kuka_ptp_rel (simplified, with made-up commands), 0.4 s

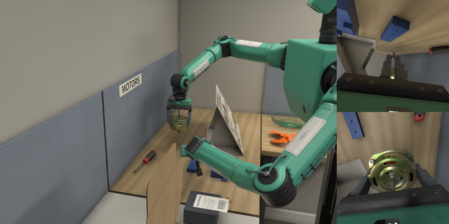R joints 96 51 -116 98 -89 68 -28, 593 -311 998, 0 0 -100, 96 -27 0, 94. L joints 46 25 -73 90 -87 40 -52, 540 -92 931, -1 -86 -52, 100 -1 0, 8. Torso joints 767. Base. Camera 660 1187 1563, -1 -95 -32, -100 1 0

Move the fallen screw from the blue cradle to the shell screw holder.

R: PTP_REL {A1 0.01, A2 -0.06, A3 0.00, A4 0.00, A5 0.00, A6 0.03, A7 0.06}
R: GRIP(83.6)
L: PTP_REL {A1 -3.25, A2 -1.53, A3 0.98, A4 -4.80, A5 3.59, A6 -0.26, A7 -8.07}
L: GRIP(6.7)
